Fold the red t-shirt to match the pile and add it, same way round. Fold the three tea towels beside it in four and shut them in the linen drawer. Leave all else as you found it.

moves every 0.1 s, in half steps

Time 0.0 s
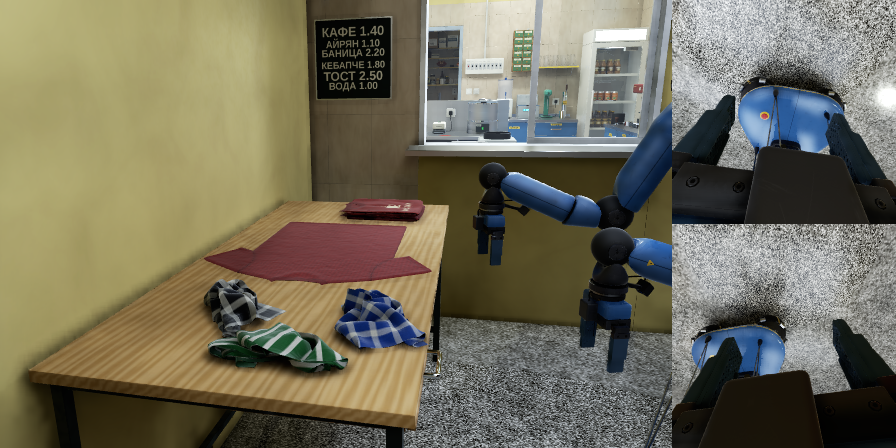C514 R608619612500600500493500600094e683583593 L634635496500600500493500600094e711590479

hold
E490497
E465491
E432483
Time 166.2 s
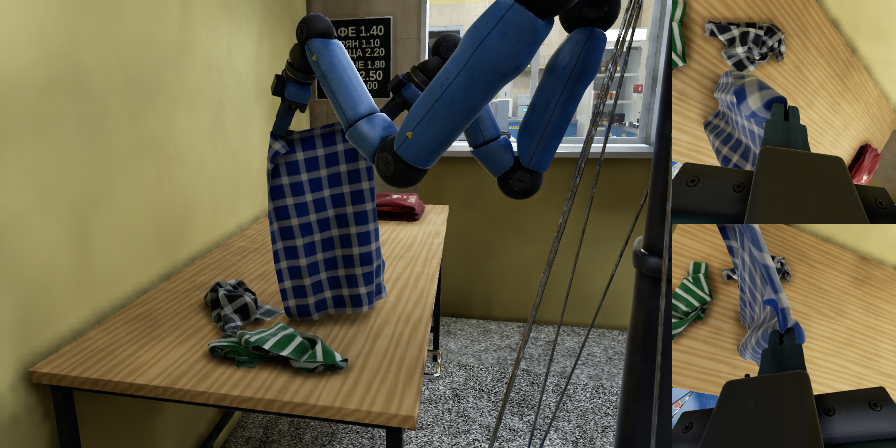C514 R525523567432571518488464593002e604550545 L471523550462584538483453587003e532532489

hold
hold
hold
hold
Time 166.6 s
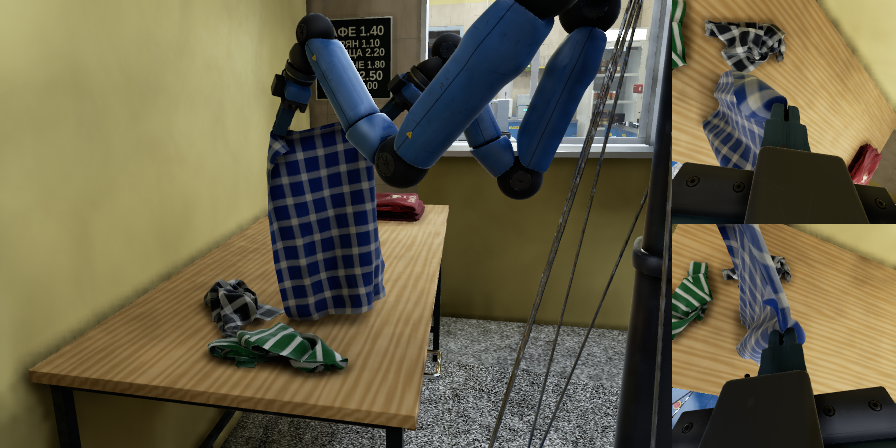C514 R525523567432571518488464593002e604550545 L471523550462584538483453587003e532532489

hold
hold
hold
hold
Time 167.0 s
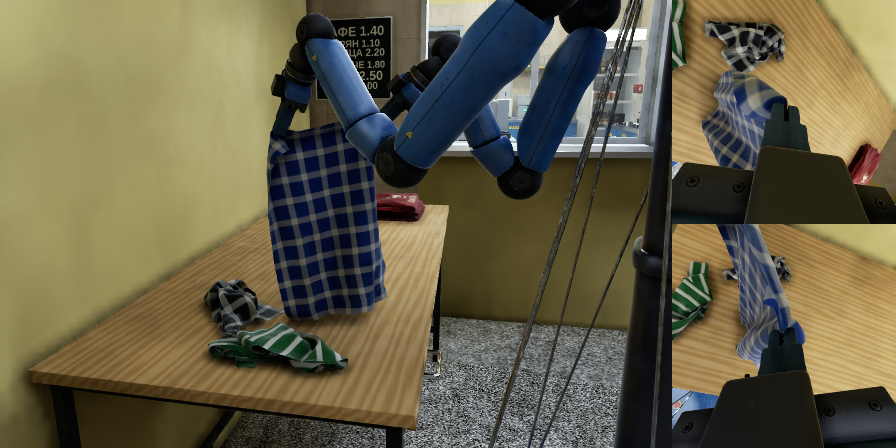C514 R525523567432571518488464593002e604550545 L471523550462584538483453587003e532532489

hold
hold
B500497500
B501493501
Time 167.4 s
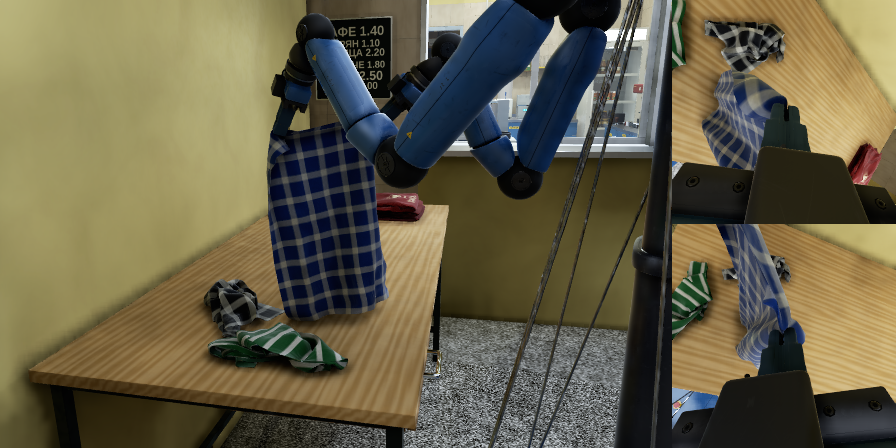C514 R525523567432571518488464593002e605550546 L471523550462584538483453587003e533532489

B502489502
B502485503
L500500504 B503480504
B503476505
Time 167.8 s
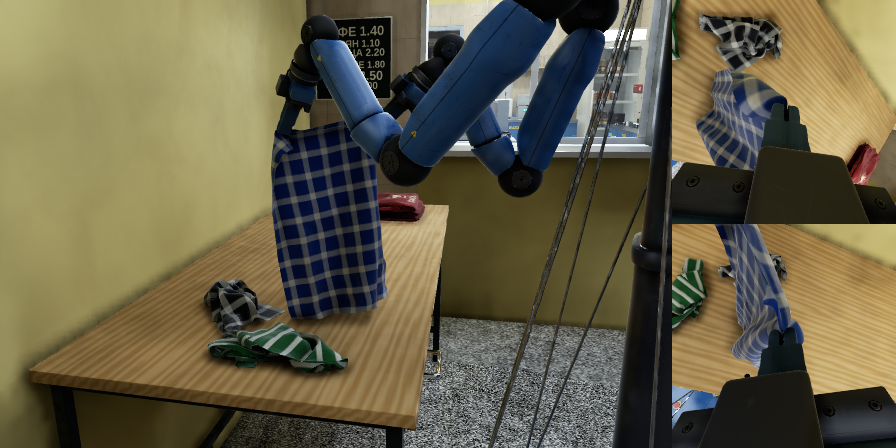C514 R527523573432571518487464592002e607550551 L473523555461584538483453586003e535532494

B504472505
B504469505
B505465506
B506462508
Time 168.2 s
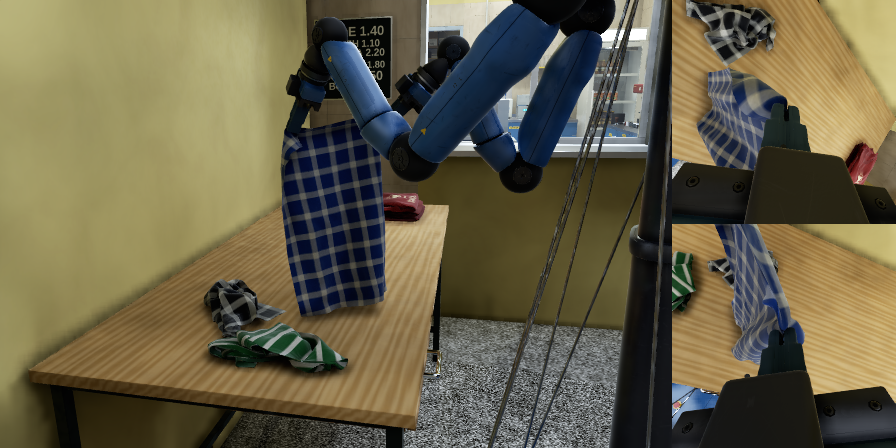C514 R531523584431571516485464592002e611550564 L478523566461584537481453586003e540532505

B507458508
B507454508
B507450509
B507448510
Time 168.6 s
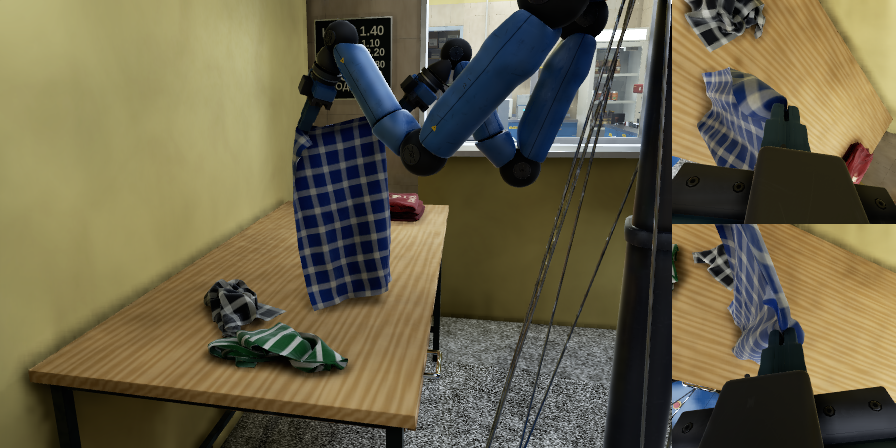C514 R537523602431571514482464592002e617550582 L484523582460584536479453586003e548532522

B508446510
B508443511
B509440511
B509438512
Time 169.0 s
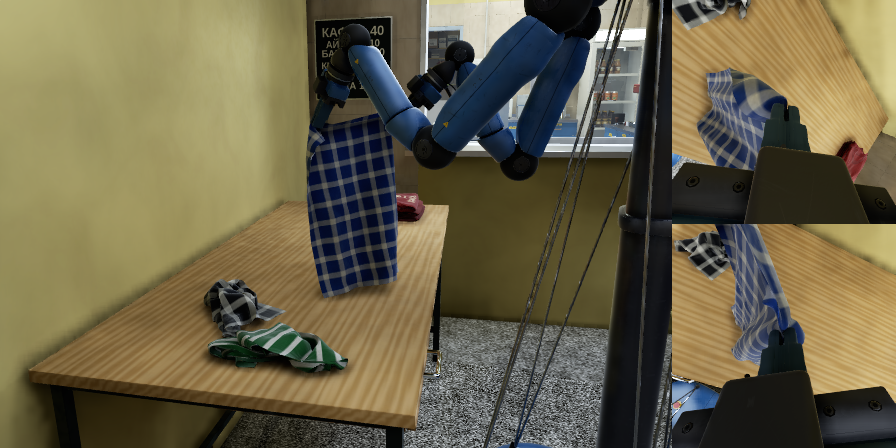C514 R543523623431571512479464591002e623550606 L491523601458584535476453585003e556532543

B510437512
B510436512
B510434512
B510432512
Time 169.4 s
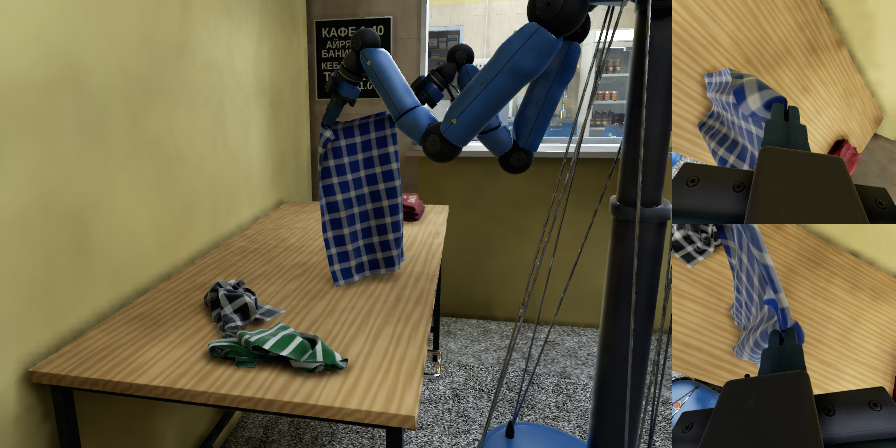C514 R549523647430571509476464590002e630550632 L498523623457584533473453584003e565532567

B510431513
B510431513
B510431513
B510432513
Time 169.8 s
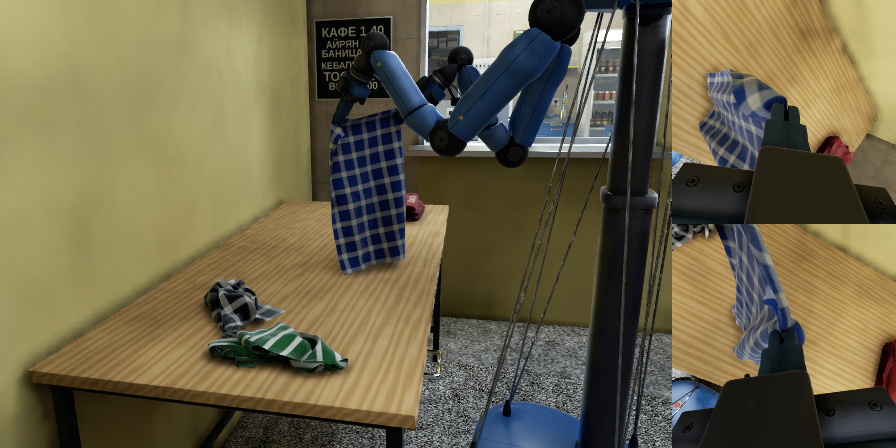C514 R555523673430571507472464589002e636550661 L504523647456584531469453583003e574532594

B510432513
B510432512
B510432512
B510433513
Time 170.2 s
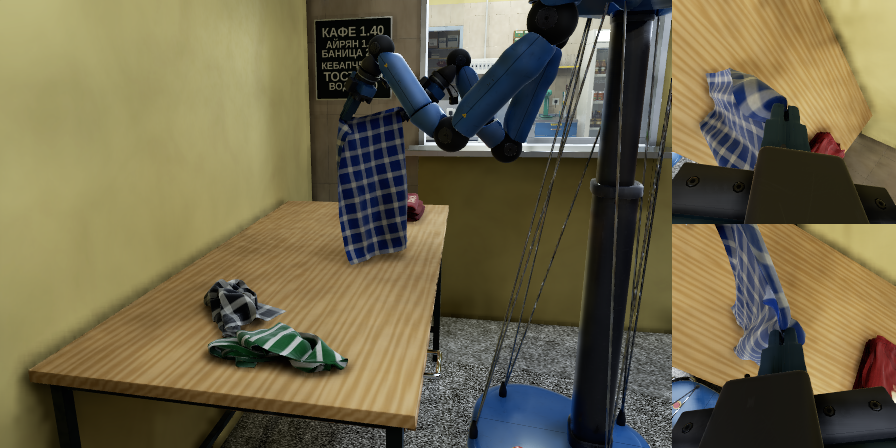C514 R559523698430571504469464588002e641550690 L510523670455584530466453581003e582532620

B510435512
B510436512
B509438511
B509440511
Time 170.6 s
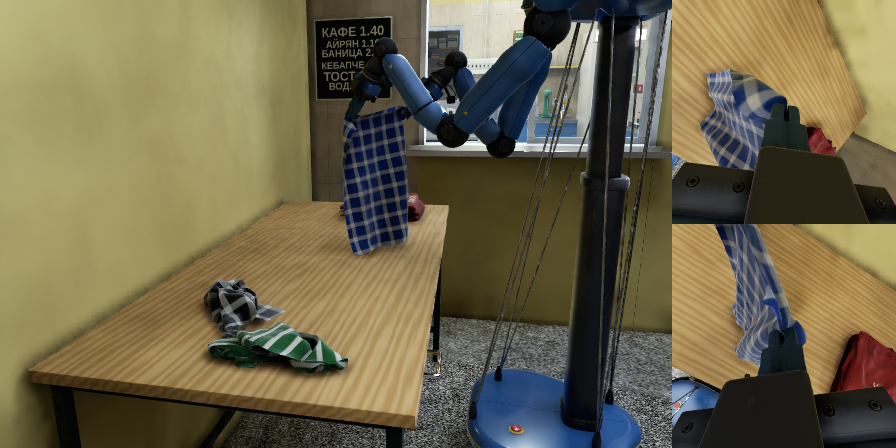C514 R562523722429571501466464587002e644550717 L514523693454584528463453580003e588532645

B509443511
B508446511
B507448510
B507450509
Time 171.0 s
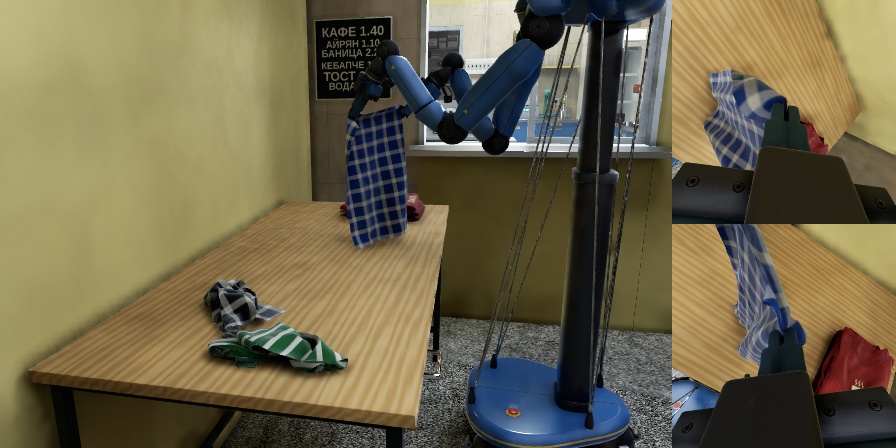C514 R564523743429571499463464586002e646550741 L517523712453584526461453579003e592532667

B507454508
B506457508
B506461507
B505464507
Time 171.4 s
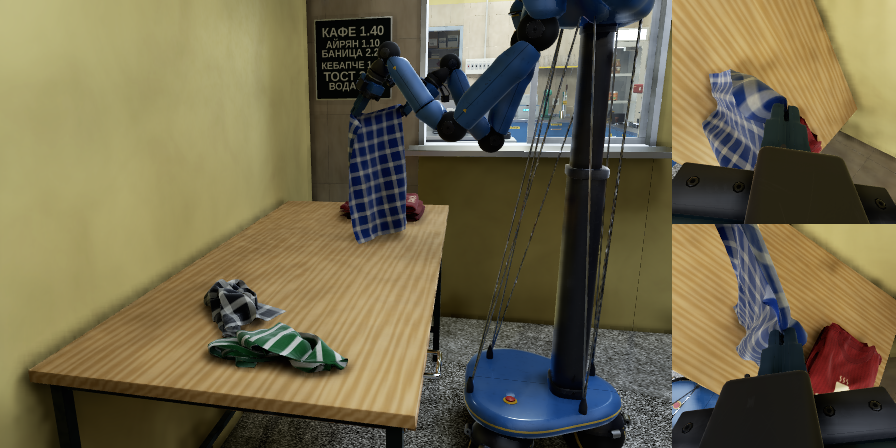C514 R565523759429571497461465585002e647550760 L519523727452584525459453578003e595532684

B504468506
B504472505
B504476504
B503480504
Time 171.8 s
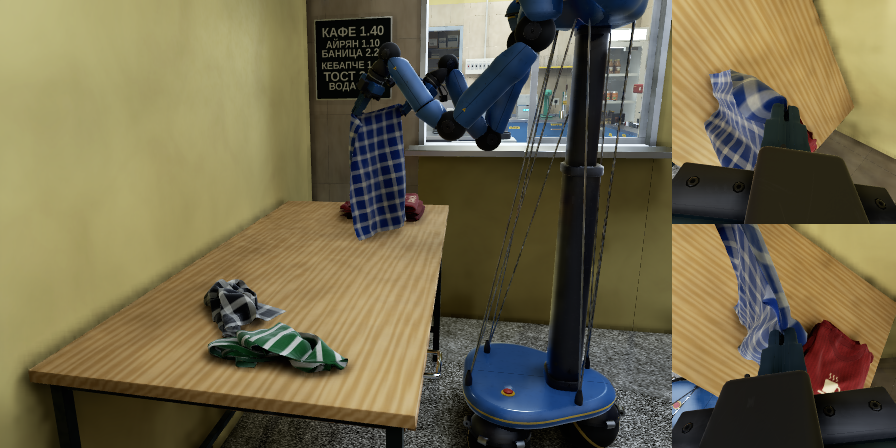C514 R566523769430571496460464584002e648550772 L520523736452584525458453577003e597532696

B502484503
B501489502
B501493501
hold
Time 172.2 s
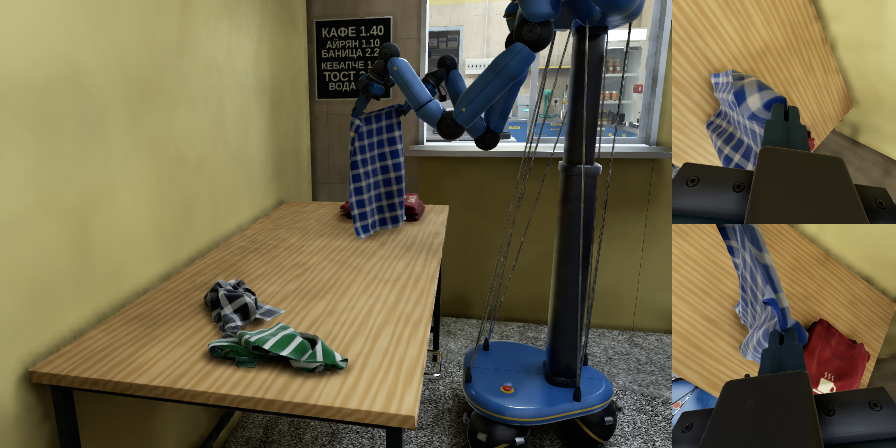C514 R566523773430571496459465584002e648550777 L520523740452584524457453577003e597532701

hold
hold
hold
hold
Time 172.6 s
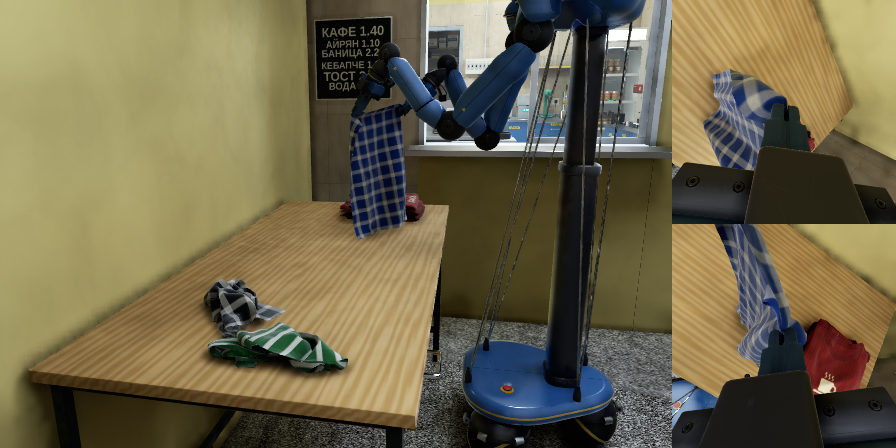C514 R566523772430571496459464584002e648550777 L520523739452584524457453577003e597532701

hold
hold
hold
hold
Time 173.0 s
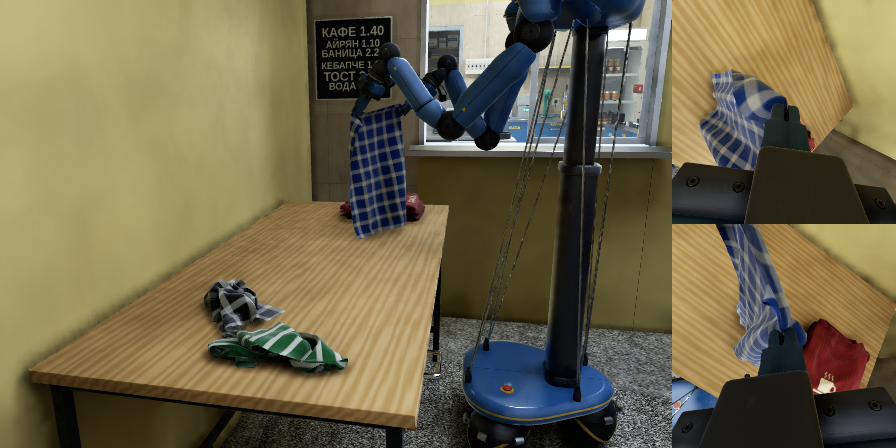C514 R566523772430571496459464584002e648550777 L520523740452584524457453577003e597532701

hold
hold
hold
R491498504502498500500 L494498499502498500500
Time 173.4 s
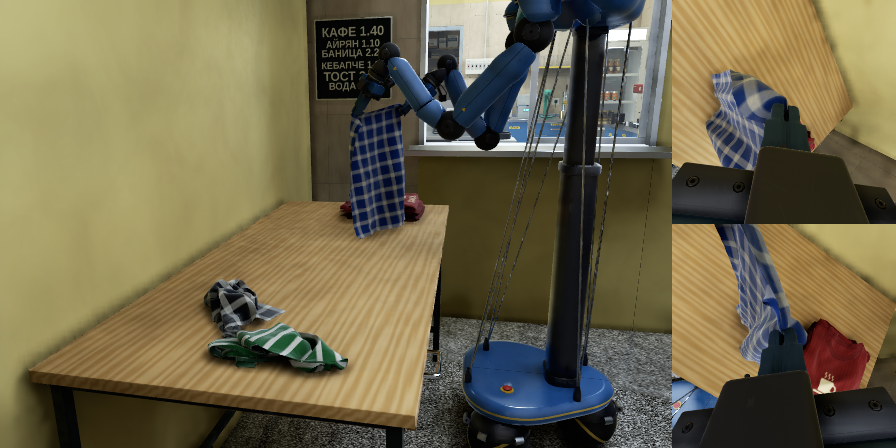C514 R566523772430571496459464584002e648550777 L520523739452584525457453577003e597532701

R478498509505496497500 L487498499501494498500
R461498517511492493500 L475496498503488495500
R444496523515488492500 L464496496504484493500
R434496526517486492500 L460498495504484493500
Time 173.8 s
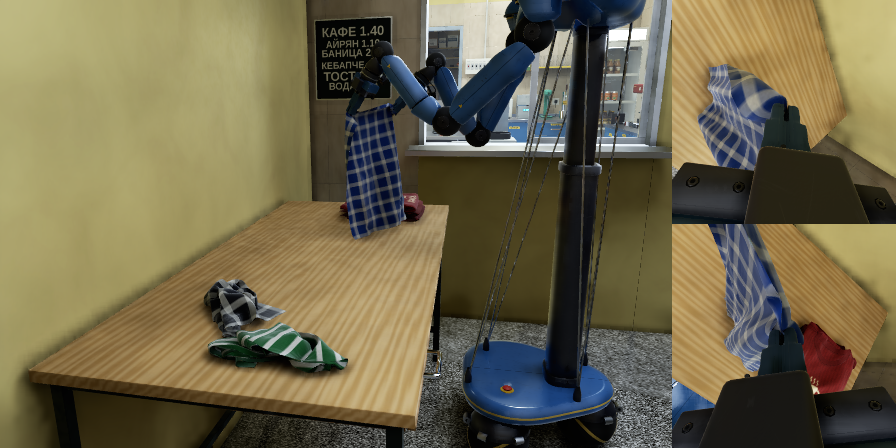C514 R556522777434575497451459577002e639547778 L514522739453586522448453571003e594529701

R432496526517486492500 L462498497506482492500
R436496525517486492500 L464496496506482492500
R440496522519486492500 L469496497506482492500
R441496520519486492500 L471496499506482492500
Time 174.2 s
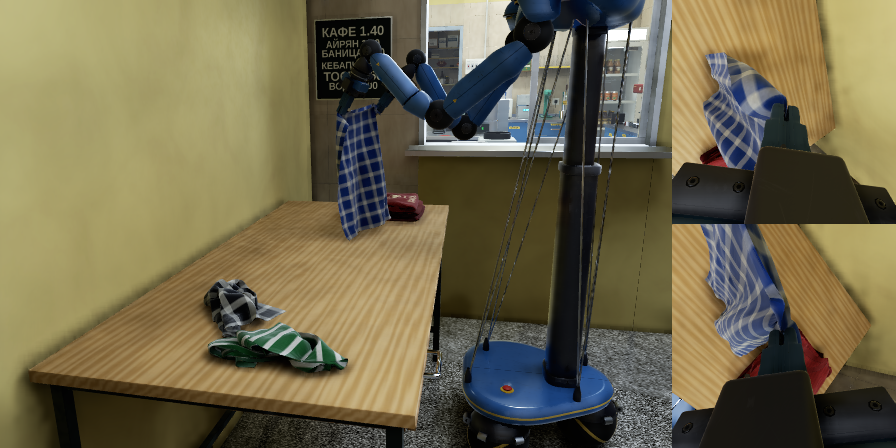C514 R541522782439580501440454566002e627540780 L506522738456587520436454561003e588523702

R439496520517484492500 L473496498504482493500
R437498519514484491500 L473498498506482492500
R435500519512484491500 L471502499507482494500
R433502520511484493500 L471502499507482496500
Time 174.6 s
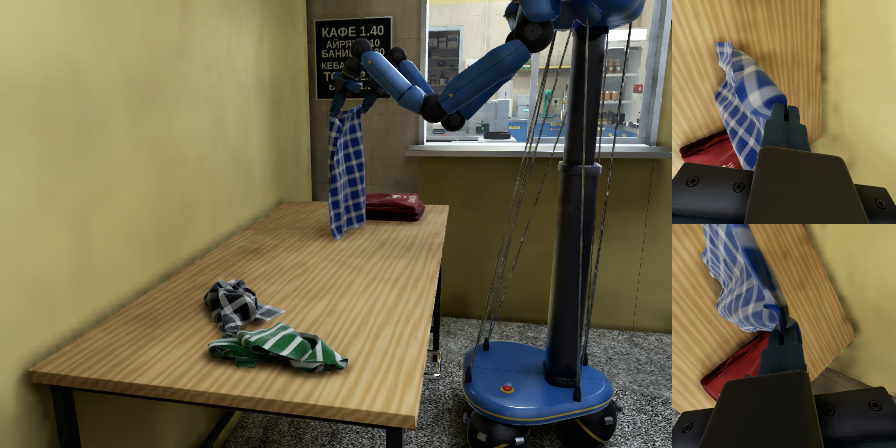C514 R527522786445584502429453553002e616532782 L499522738458589518426455549003e584518702

R431500520511484493500 L473502500507482496500
R433500520510482491500 L475500500507482496500
R437502519510482491500 L475502500507482496500
R442504516511484493500 L478502501507482496500
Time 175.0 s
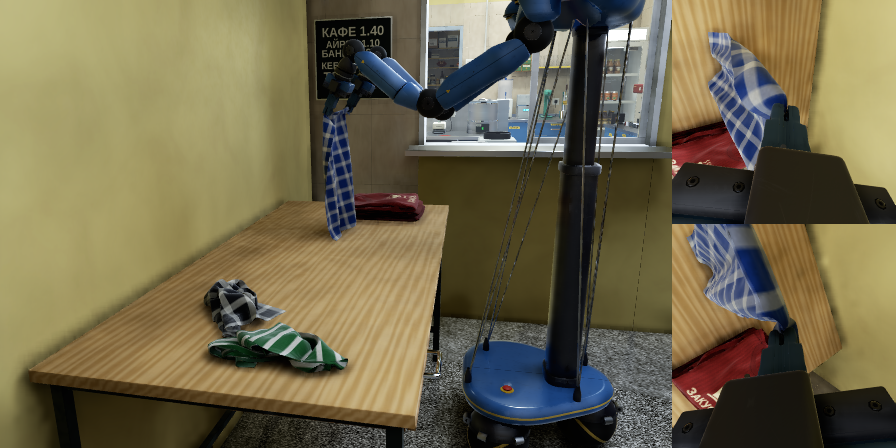C514 R512523791451587502420454539002e606521784 L493523738459589517418455536003e581514702

R449504512511484493500 L482504500507482496500
R459504510511482493500 L487504499507482496500
R473506506511484493500 L492506500507482496500
R490510502509488494500 L500512500505486497500
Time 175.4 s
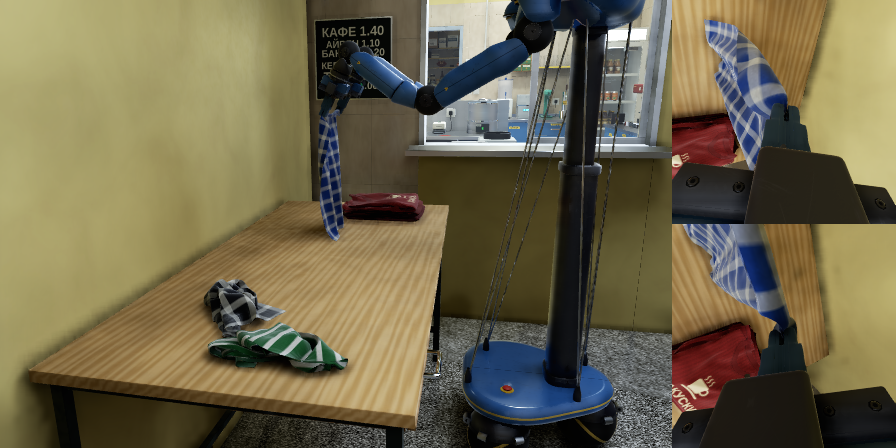C514 R504525793456590503414457525002e599512785 L490524738459590516413456522003e579511703

R508518498 L512518497503492497500
R525532494502498500500 L525532494
R537544491500498500500 L537544491
R545550490 L545550490
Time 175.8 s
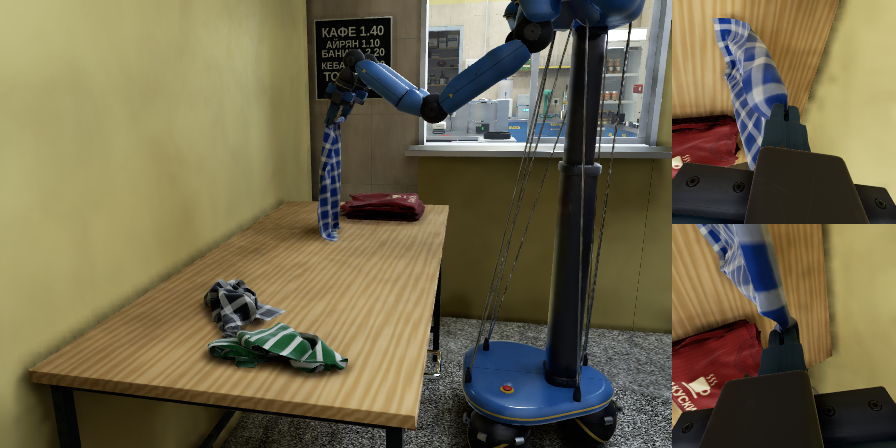C514 R510533792456590503413457523002e603518784 L496533736460590517412457520003e583518701

R547552489500500498500 L547552489500500498500
R550554486499500496500 L551552488499500496500
R554556485499500494500 L555554487499500494500
R558556486499500494500 L560558486499500494500
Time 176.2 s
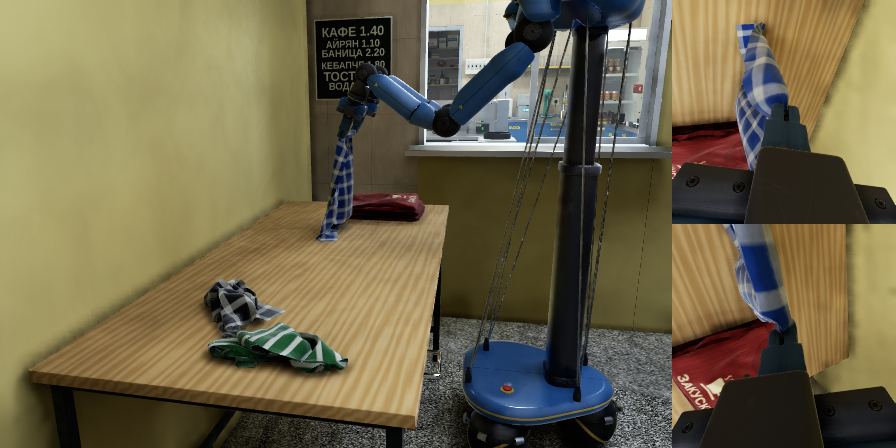C514 R521545789459591503412460523002e613529783 L508545734462591516411459520003e593529698

R562558485499500494500 L564560485499500494500
R566560484 L564558483499500494500
R566558484499500496500 L564558483
R564558485498498492500 L564558485499500494500
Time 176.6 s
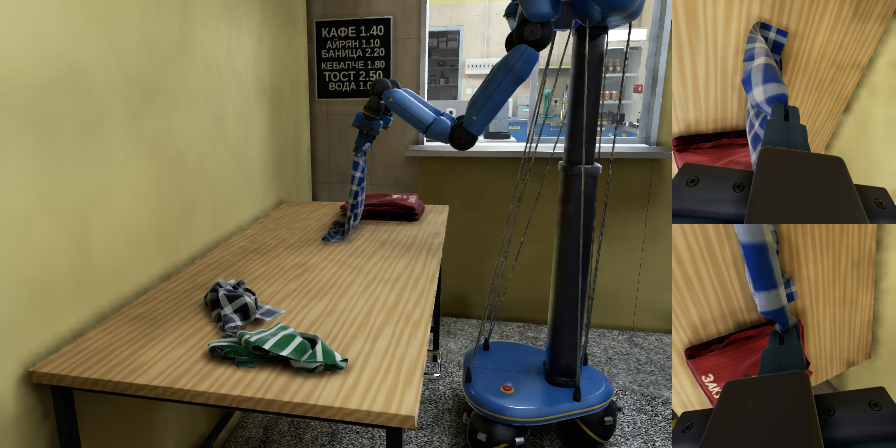C514 R535558785462592502410463524002e627540781 L522558730465592515410463521003e606540693

R560558486498498492500 L560558486498500492500
R560560486498500492500 L558560486498500492500
R558560486500500492500 L560560486496500493500
R558558486500500492500 L560558486496500491500
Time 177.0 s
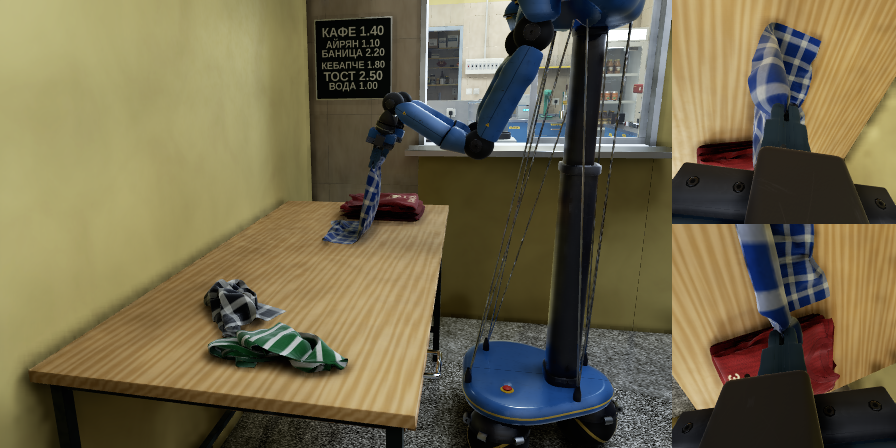C514 R548571782468595501408468523002e639547780 L535571727471595513408468522003e618547689

R560558486498500492500 L560558486498500490500
R560558484498500490500 L560558484498500492500
R560558484500500490500 L560558484498500492500
R558558486500500492500 L558558486496500493500
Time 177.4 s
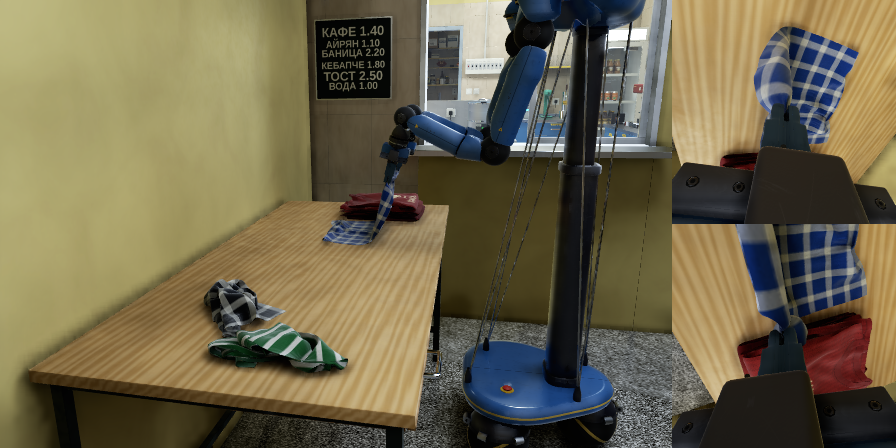C514 R562584779474597500406475524002e652551779 L548584723477597512406474522003e629551684

R558558486498500492500 L558558486496500493500
R558554486498500492500 L556556487498500492500
R558552486498498492500 L556554487498500490500
R558552486500498490500 L558552486496500491500
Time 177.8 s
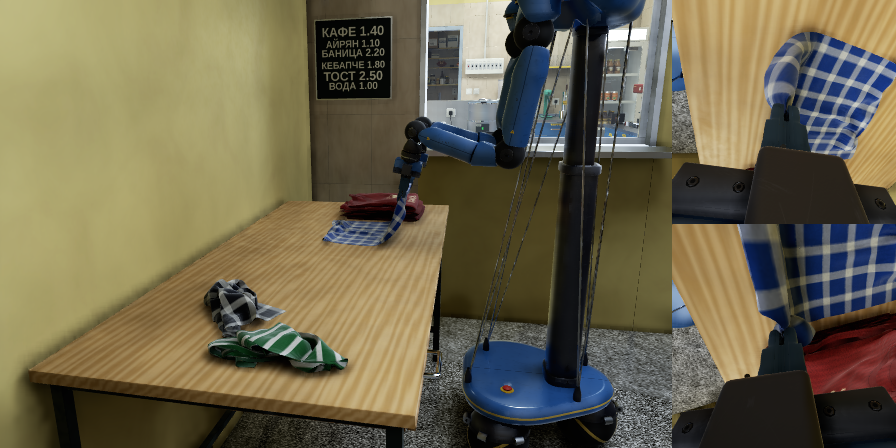C514 R575597776480598499405481523002e664554778 L561597720483598509405481523003e640554680

R556552487500500490500 L558550486496500491500
R555550487500500490500 L556550487496500491500
R556550485500500490500 L554550485496500493500
R554548485500500492500 L554548485496500493500
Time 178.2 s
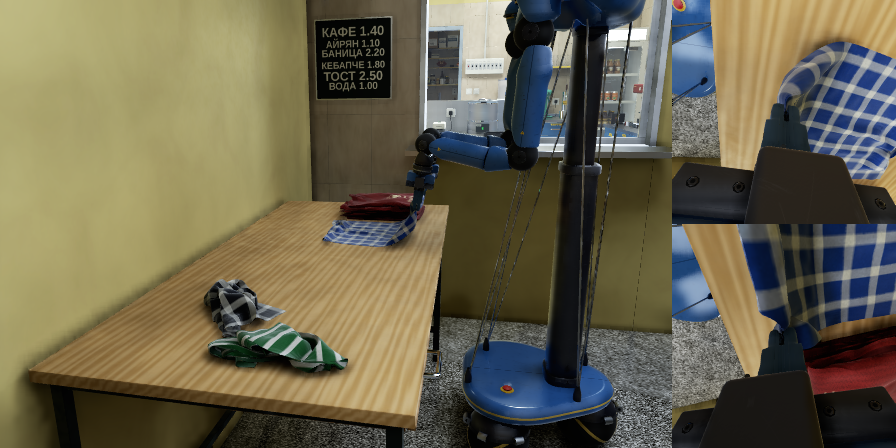C514 R587608773487599499404488524002e673554779 L574608717489599506404488524003e649554675

R555546487500500492500 L555546487496500491500
R553544488500500490500 L553544488496500491500
R549542489500500490500 L549540489498500492500
R537530491 L537530491499500494500
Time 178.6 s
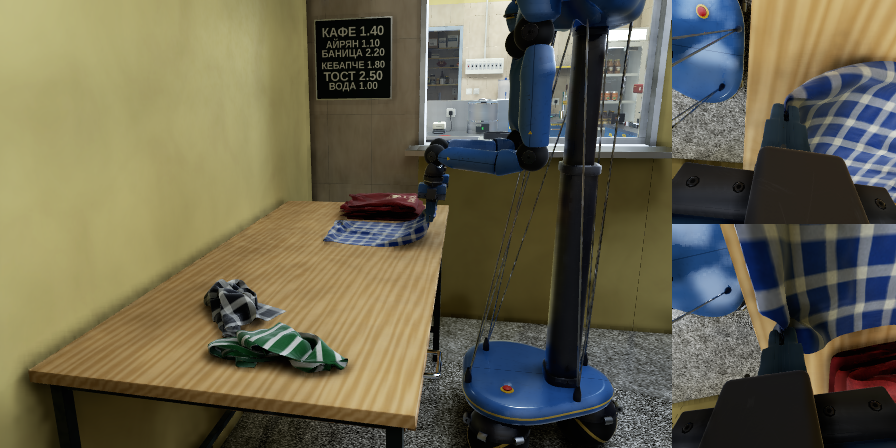C514 R598618770494600499403494524002e680554779 L585617715495600503403494524003e655554671

R521516495499500496500 L521518495499500496500
R510508498 L510508498
hold
R500500500
